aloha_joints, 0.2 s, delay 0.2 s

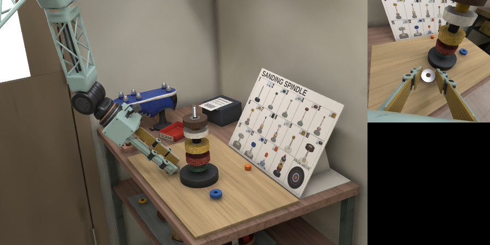R joints -43 63 105 -94 43 -17, 779 376 43, 60 -37 -71, -52 -86 0, 48. Torso joints 230. Camera 225 -1036 858, 36 84 -41, 90 -43 -8
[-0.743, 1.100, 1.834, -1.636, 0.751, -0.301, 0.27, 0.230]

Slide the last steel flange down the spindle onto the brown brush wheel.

[-0.744, 1.100, 1.829, -1.622, 0.752, -0.307, 0.25, 0.230]
